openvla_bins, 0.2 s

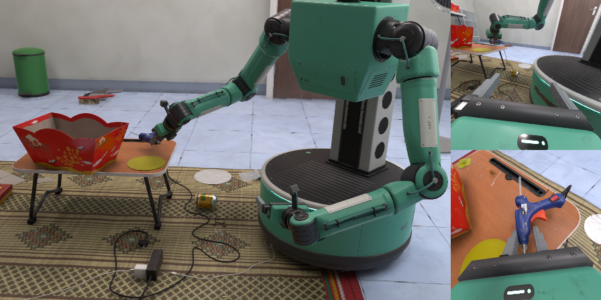R -288 -38 1936, -56 49 67, 63 -27 72, 31. L 160 156 1453, -25 -28 93, 96 2 27, 110. Camera 968, 1 -94 -35

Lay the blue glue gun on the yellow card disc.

124 138 97 127 130 128 1 128 128 128 128 128 128 255
